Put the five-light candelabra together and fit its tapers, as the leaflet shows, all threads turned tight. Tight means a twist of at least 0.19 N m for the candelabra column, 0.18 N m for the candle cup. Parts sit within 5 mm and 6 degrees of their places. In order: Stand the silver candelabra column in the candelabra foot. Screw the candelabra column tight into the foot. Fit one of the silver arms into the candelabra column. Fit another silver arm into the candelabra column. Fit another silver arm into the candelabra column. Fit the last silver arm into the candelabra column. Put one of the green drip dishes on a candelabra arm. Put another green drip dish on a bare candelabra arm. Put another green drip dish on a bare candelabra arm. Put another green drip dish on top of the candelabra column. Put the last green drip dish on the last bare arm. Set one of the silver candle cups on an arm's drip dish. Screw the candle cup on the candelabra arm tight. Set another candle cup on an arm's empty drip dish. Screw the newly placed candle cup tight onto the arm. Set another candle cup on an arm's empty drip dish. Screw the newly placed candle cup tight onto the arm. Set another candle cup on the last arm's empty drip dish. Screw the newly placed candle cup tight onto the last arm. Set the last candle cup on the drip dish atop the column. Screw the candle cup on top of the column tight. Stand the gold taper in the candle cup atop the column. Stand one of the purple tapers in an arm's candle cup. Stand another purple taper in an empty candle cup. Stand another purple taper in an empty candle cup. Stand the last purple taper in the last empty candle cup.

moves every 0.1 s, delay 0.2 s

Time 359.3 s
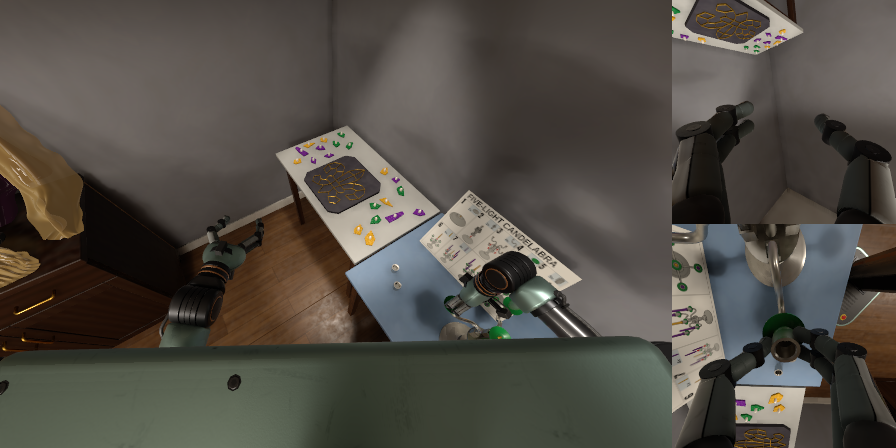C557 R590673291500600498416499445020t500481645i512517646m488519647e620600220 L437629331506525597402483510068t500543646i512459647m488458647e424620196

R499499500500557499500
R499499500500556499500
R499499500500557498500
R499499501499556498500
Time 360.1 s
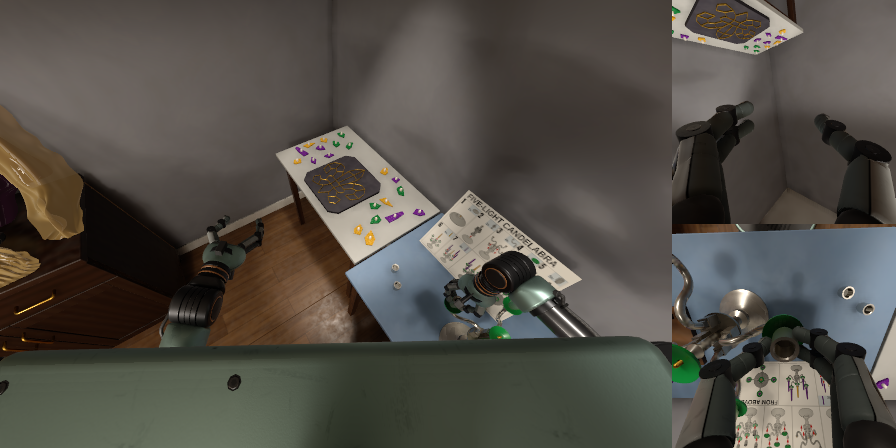C557 R590673291500600498462502592021t500480645i512517646m488518646e620601220 L437629331506525597402483510068t500543646i512459647m488458647e424620196

R499499500500556499500t500512496m500491497
R499499500500556499500i500494498
R499499500500556499500
R499499500500558498500
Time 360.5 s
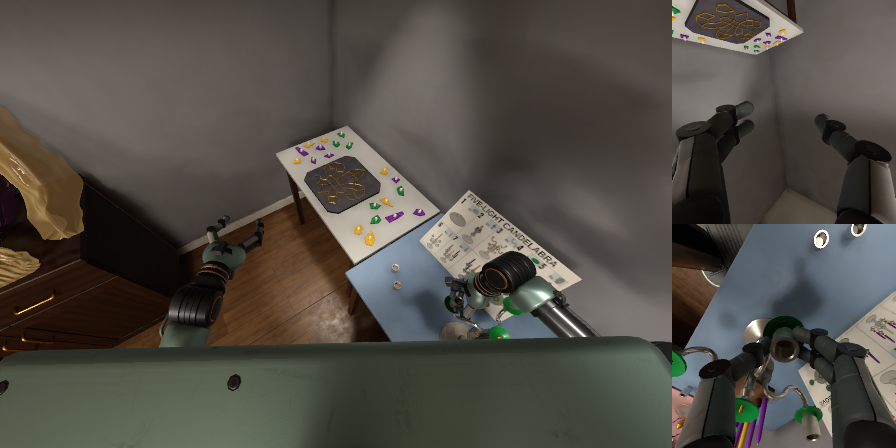C557 R590673291500600498533502594020t500480645i512517646m488518646e620601220 L437629331506525597402483510068t500543646i512459647m488458647e424620196

R499499500499558498500
R499500500500557499500
R500500499500557499500
R500499499500558499500
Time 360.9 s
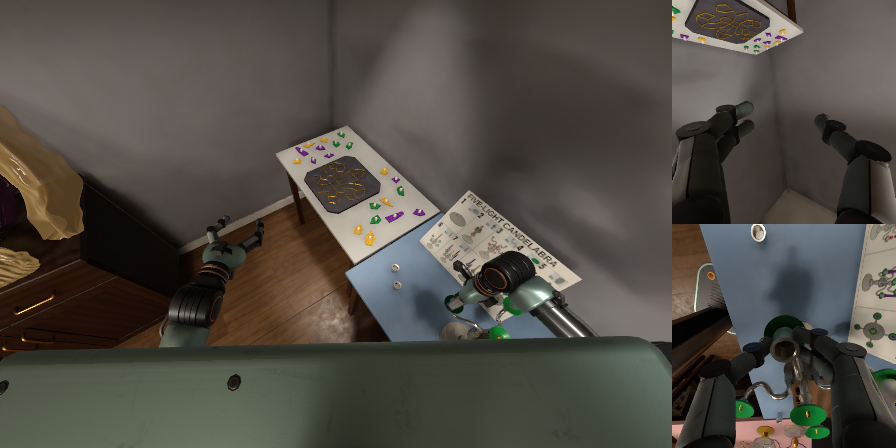C557 R590673291500600497592501540020t500480645i512517646m488518646e619602220 L437629331506525597402483510068t500543646i512459647m488458647e424620196

R500499499500558499500
R500500499500557498500
R499500499499553498500
R499499499500534499500
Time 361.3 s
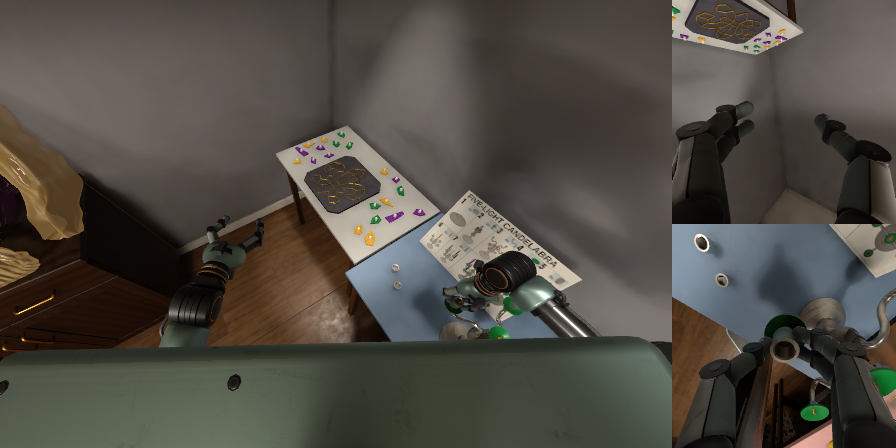C557 R590673291499600498591500459020t500480645i512517646m488518646e620600220 L437629331506525597402483510068t500543646i512459647m488458647e424620196

R500499499500514500500t500508497i500497499m500493498
hold
hold
Rt500507498i500497499m500495499
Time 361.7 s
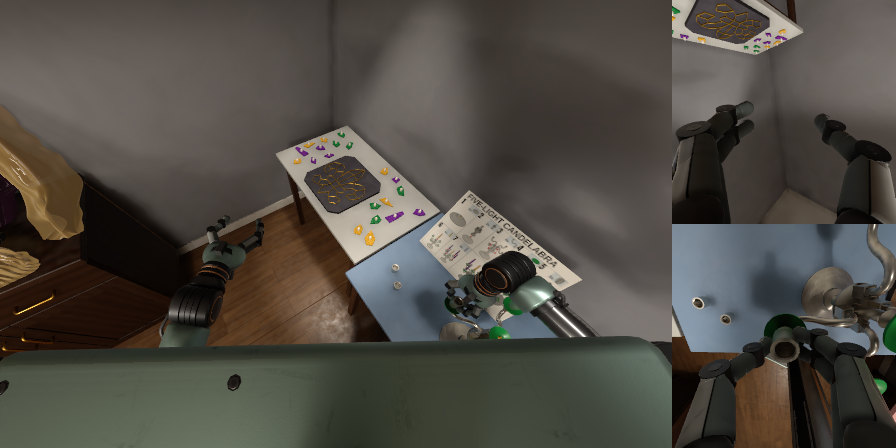C557 R590674291500600497560498420020t500480645i512517646m488518646e620601220 L437629331506525597402483510068t500543646i512459647m488458647e424620196

R500499499500499500500t500502500i500499500m500498500
Rt500499500i500501500m500501500
R500500498500495500500t500498500i500502500m500502500
R500500499500477500500t500497500i500504500m500504500
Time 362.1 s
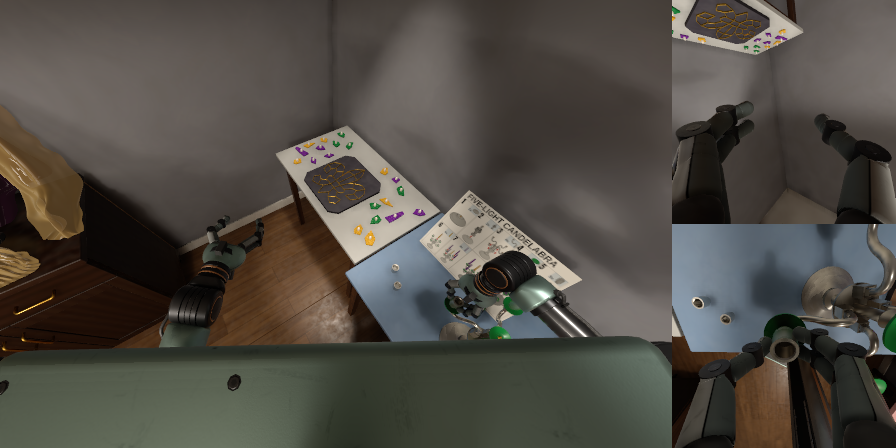C557 R590673291499600497561498421022t500479646i512518646m488519647e620601220 L437629331506525597402483510068t500543646i512459647m488458647e424620196

R499500499500458501500t500497500i500505500m500504500
R499499499500449502500
R499499499501446502500
R500499500501446501500i500502500m500501500
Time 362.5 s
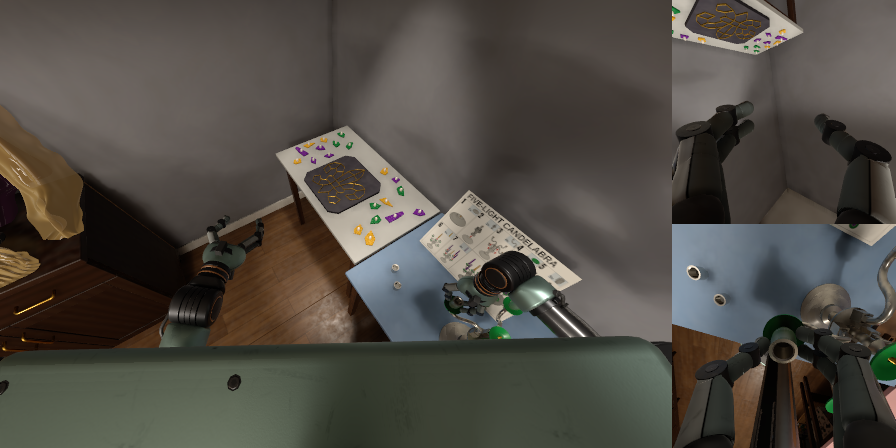C557 R590674290500600497587499451030t500475646i512522646m488523647e620601220 L437629331506525597402483510068t500543646i512459647m488458647e424620196

R500499500500447501500m500501500
R499499500500446501500
R499499499500447501500
R499499499500445501500
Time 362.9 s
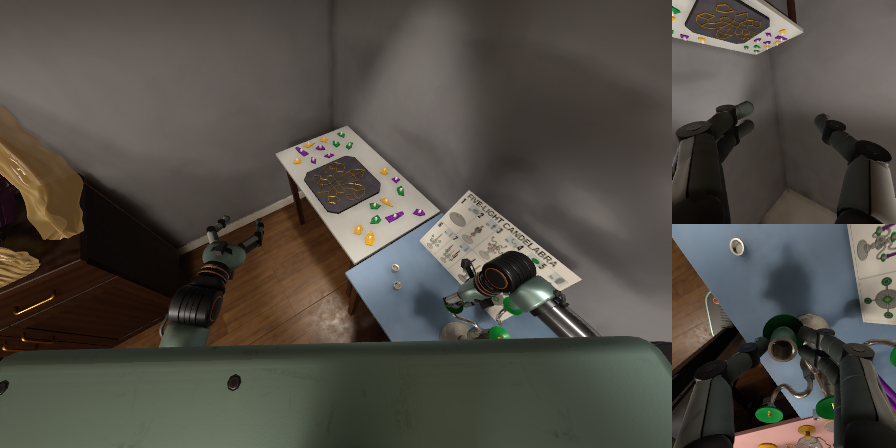C557 R590674291500600497596501527032t500475646i512524646m488524647e620601220 L437629331506525597402483510068t500543646i512459647m488458647e424620196

R499499499500446502500
R499500500500446502500
R500500500500447501500
R500499500500446501500
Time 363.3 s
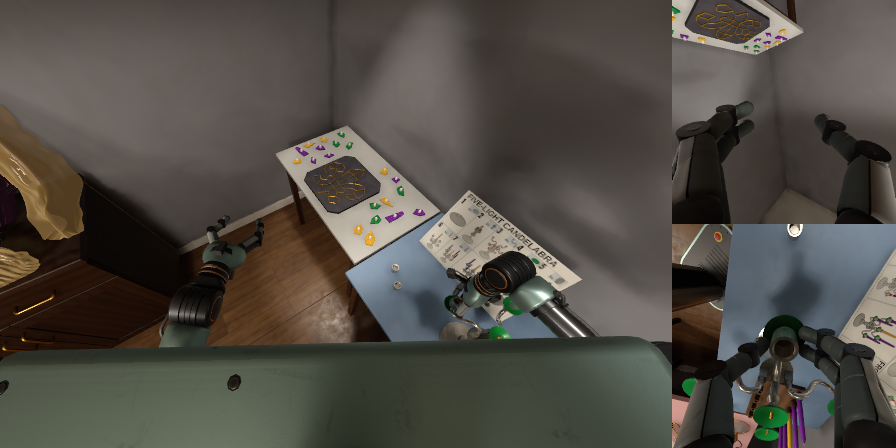C557 R590673290500600497549502587032t500475646i512524646m488524647e620601220 L437629331506525597402483510068t500543646i512459647m488458647e424620196

R499499499500447501500
R499499499500445502500
R499499499500446502500
R500499500500446501500
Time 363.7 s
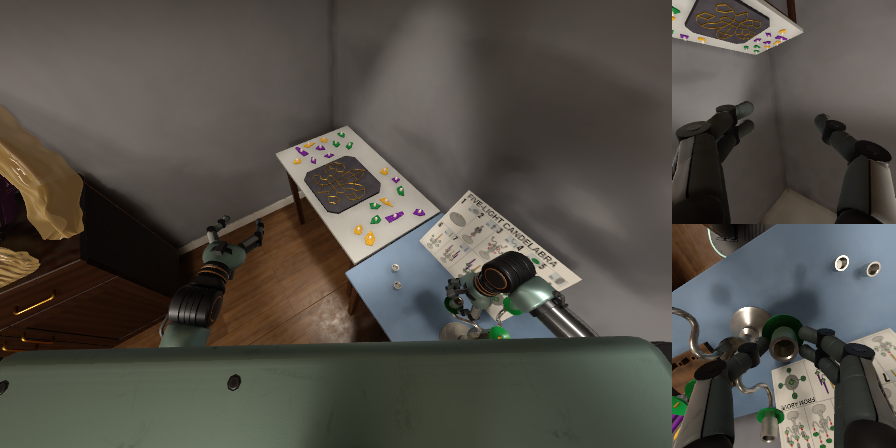C557 R590674290500600497463502593032t500475646i512524646m488524647e620601220 L437629331506525597402483510068t500543646i512459647m488458647e424620196

R500500500501447501500
R500499500501447501500
R499499499500446501500
R499499499500446501500
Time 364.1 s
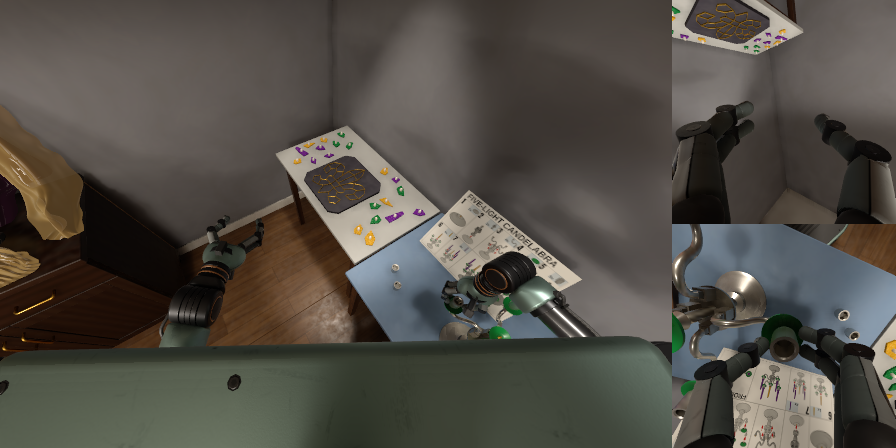C557 R590674291500600498413501549032t500475646i512524646m488524647e620601220 L437629331506525597402483510068t500543646i512459647m488458647e424620196

R500499499500447501500
R500499499500445501500
R499499500500446501500
R499500500500446502500
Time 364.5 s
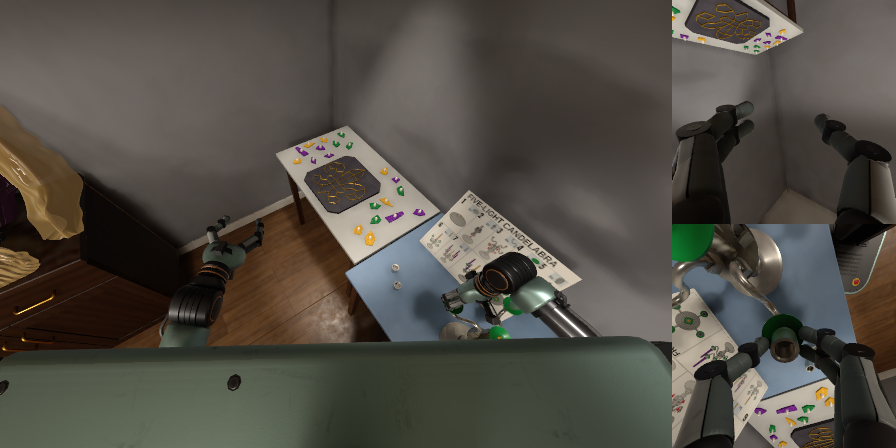C557 R590673290500600498404499473032t500475646i512524646m488524647e621600220 L437629331506525597402483510068t500543646i512459647m488458647e424620196

R500500500500446502500
R500499500500445501500
R499499499501445501500
R499499499501446501500
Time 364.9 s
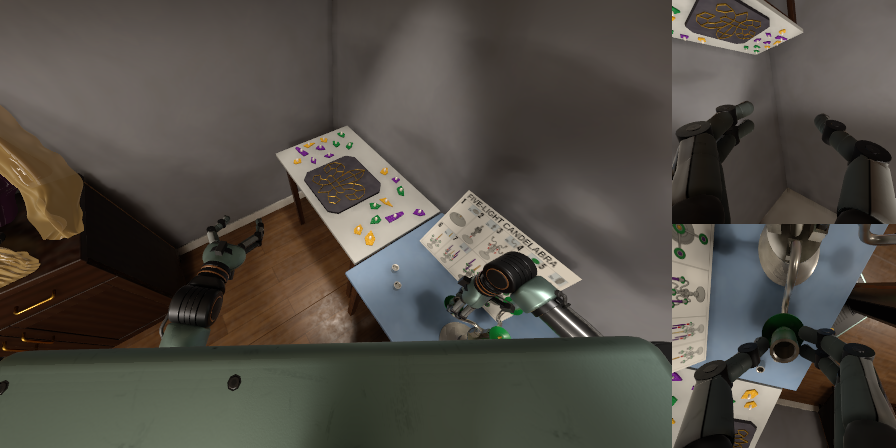C557 R590674291499600497451497413032t500475646i512524646m488524647e621600220 L437629331506525597402483510068t500543646i512459647m488458647e424620196

R500499499500450501500
R500499500500467501500
hold
hold
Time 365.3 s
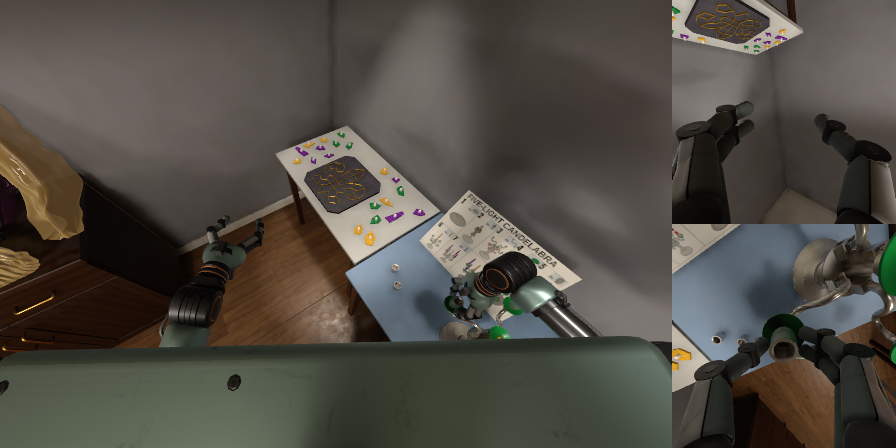C557 R590674290499600497522498402032t500475646i512524646m488524647e621600220 L437629331506525597402483510068t500543646i512459647m488458647e424620196

hold
R498499499t500506500i500496501m500495500
hold
R499499499500501499500t500506500i500495500m500495500
R499500499500502499500t500502499i500499499m500499499
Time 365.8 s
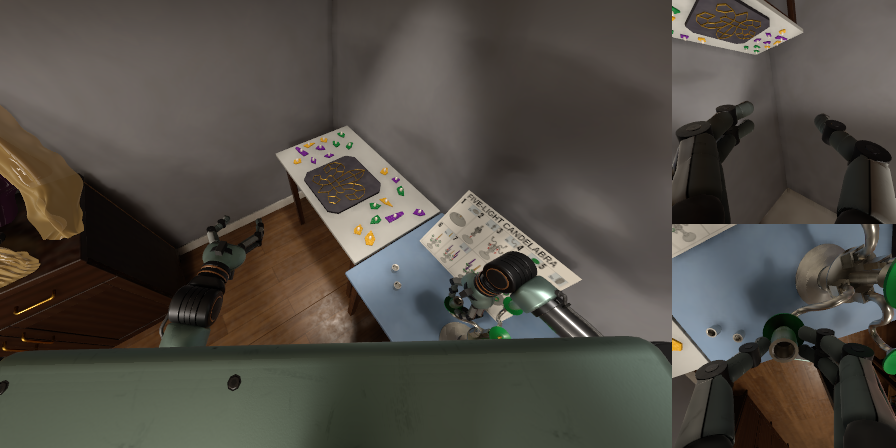C557 R590674290499600498526498403026t500478646i512522647m488521647e621600220 L437629331506525597402483510068t500543646i512459647m488458647e424620196

R499500499500507500500t500505498i500497499m500498499
R500499499500514500500t500509496i500495498m500495498
R500499499500531499500t500512495i500491497m500492497
R500500499500547499500t500512496i500491497
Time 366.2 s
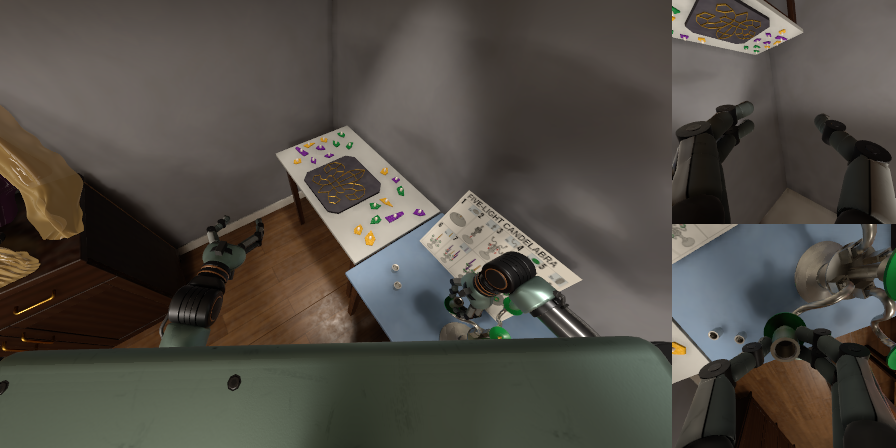C557 R590674290499600498519498402023t500480646i512520646m488519646e620601220 L437629331506525597402483510068t500543646i512459647m488458647e424620195

R500500499500556499500t500512496i500490497m500493498
R500499499500556499500m500493498
R500499499499557498500
R499499499499557498500
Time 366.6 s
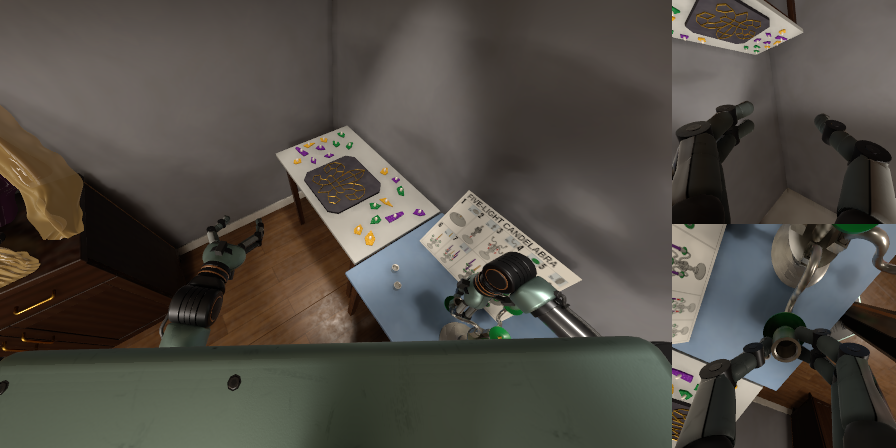C557 R590674290499600498454498411020t500481645i512520646m488518645e620600220 L437629331506525597402483510068t500543646i512459647m488458647e424620195

R499499499500557499500
R499499499500556499500
R499499500500557499500
R499499500500558498500
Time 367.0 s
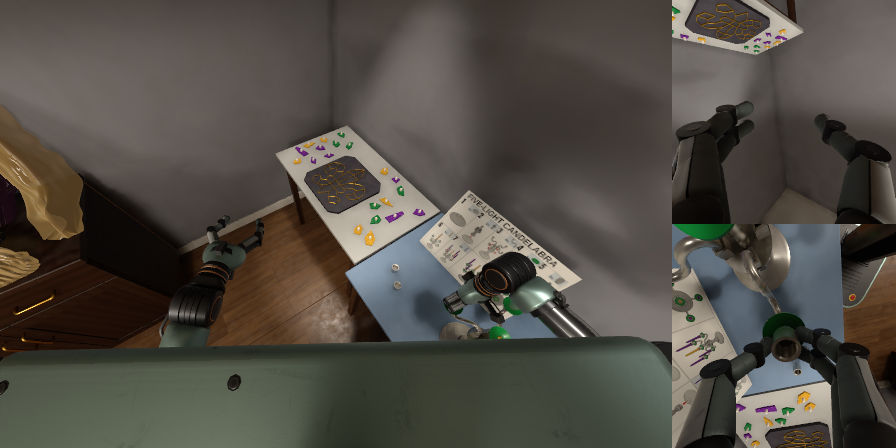C557 R590674290500600498404499473020t500481645i512520646m488518646e620601220 L437629331506525597402483510068t500543646i512459647m488458647e424620196

R498499500500556498500
R498499500500556499500
R498499500500558499500
R498499500500558499500
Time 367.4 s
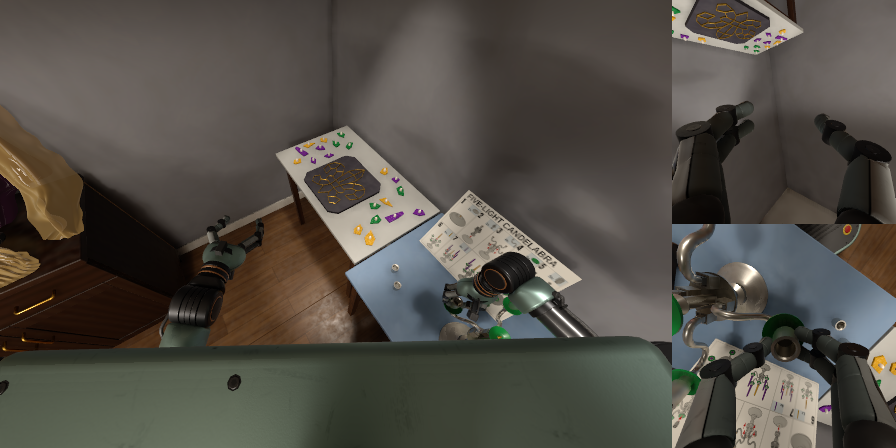C557 R590674290500600498415502552020t500481645i512519646m488517645e619601220 L437629331506525597402483510068t500543646i512459647m488458647e424620196

R498499500500557499500
R498499500500557499500
R498499501500557498500
R498499501500557498500
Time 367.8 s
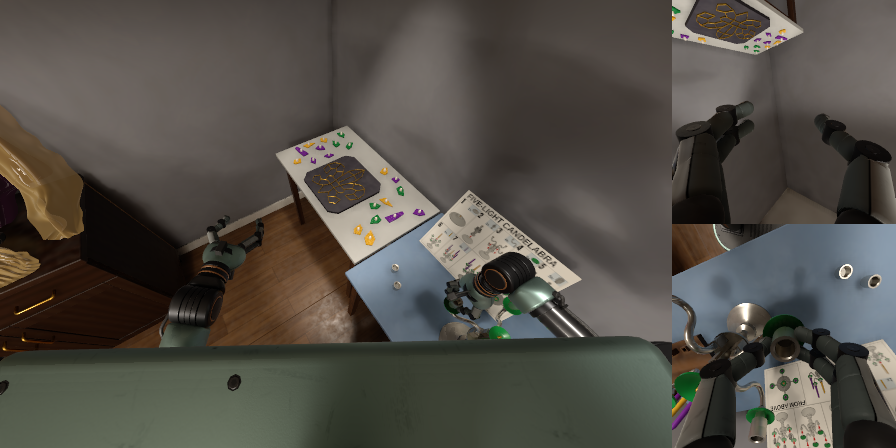C557 R590674290500600497481503598020t500481645i512519646m488517645e619601220 L437629331506525597402483510068t500543646i512459647m488458647e424620196

R499498501500558499500
R499498501500557499500
R499499501500556499500
R498499500500557498500
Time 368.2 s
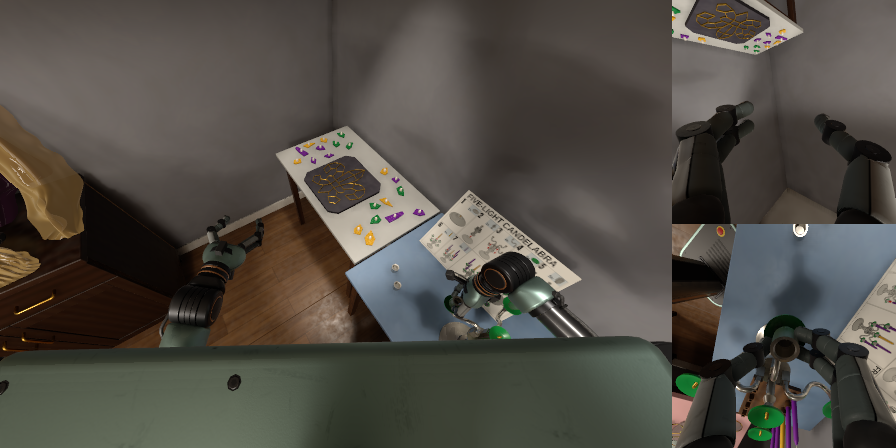C557 R590674290500600497559502580020t500481645i512519646m488517645e619602220 L437629331506525597402483510068t500543646i512459647m488458647e424620196

R499499500500557498500
R499499500500556499500
R499499500500557499500
R499499500500557499500
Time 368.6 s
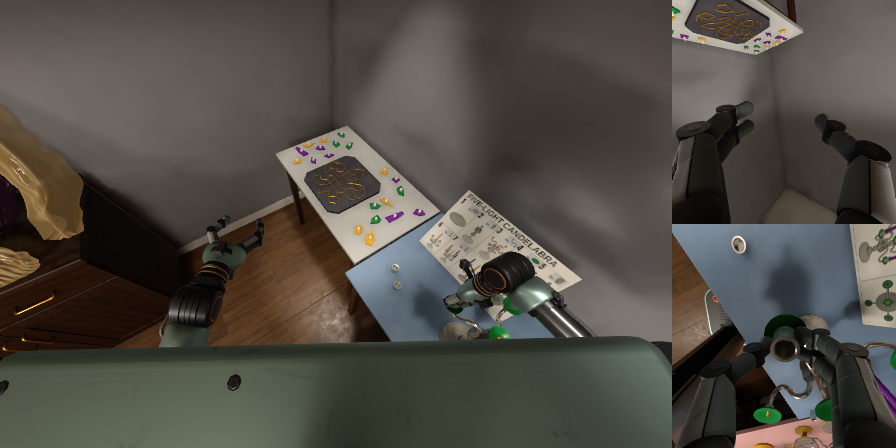C557 R590674290500600497599500511020t500481645i512519646m488517645e619602220 L437629331506525597402483510068t500543646i512459647m488458647e424620196

R500499500500557498500
R500499499500553498500
R499499499500535499500
hold
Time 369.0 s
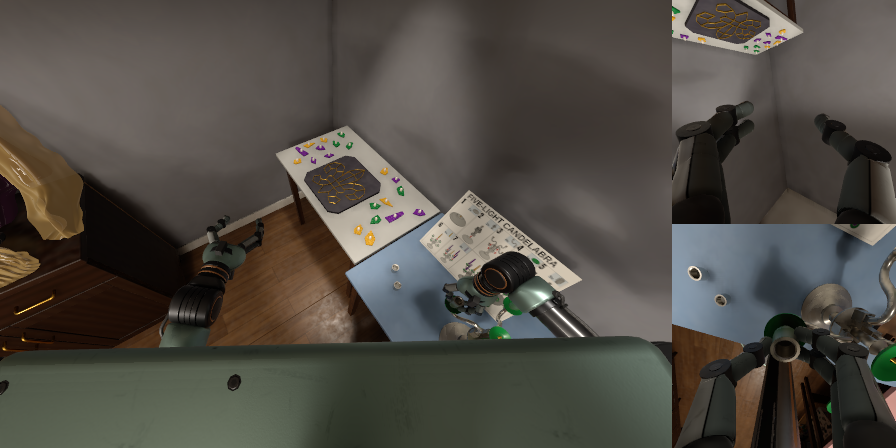C557 R590674291500600497576498435020t500481645i512519646m488517645e619601220 L437629331506525597402483510068t500543646i512459647m488458647e424620196

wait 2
Rt500506498i500495499m500496499
R500500499t500501500i500499500m500499500
R500500499500499500500t500498500i500501500m500502500
R500499499500495500500t500498500i500503500m500503500
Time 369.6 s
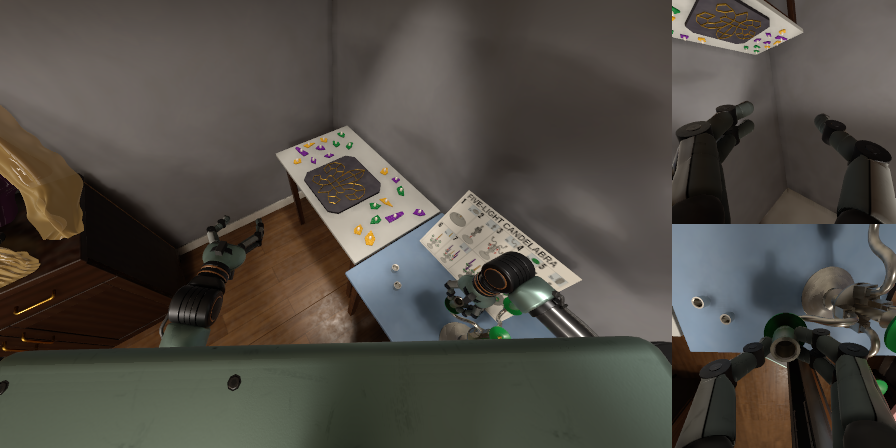C557 R590674291500600498561498421020t500481645i512519646m488517646e619601220 L437629331506525597402483510068t500543646i512459647m488458647e424620196

R500499499500478501500t500497500i500504500m500504500
R500499499500459501500i500504500
R500500499500448501500i500502500
R499499500500447501500t500498499i500501500m500502500
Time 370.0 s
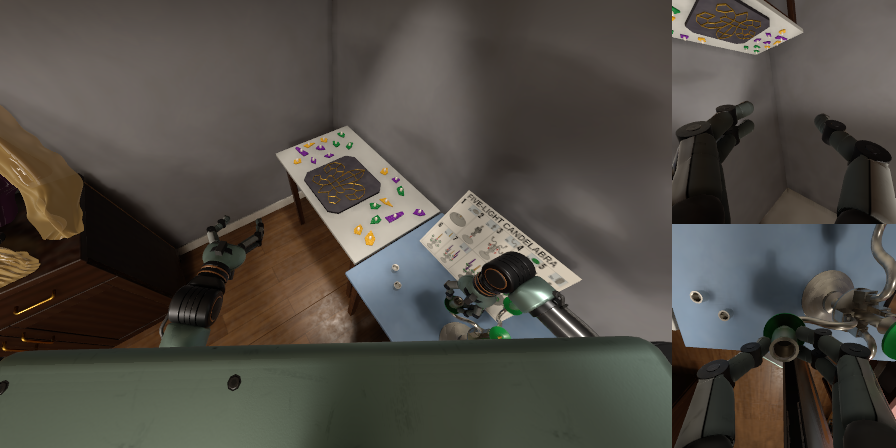C557 R590674291500600497571498429026t500477646i512522646m488520646e620601220 L437629331506525597402483510068t500543646i512459647m488458647e424620196

R499499500500445501500
R499499499500447502500t500499500
R500499499500445502500m500502501
R500499499500445501500i500501500
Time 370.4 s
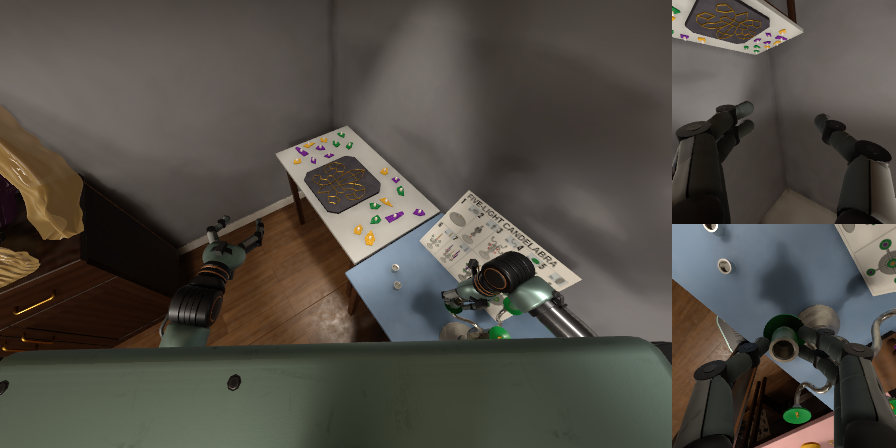C557 R590674290500600497600500498031t500475645i512524647m488522646e619602220 L437629331506525597402483510068t500543646i512459647m488458647e424620196

R499500500501446501500
R499499500500447502500
R500499499500446501500
R500499500500445501500
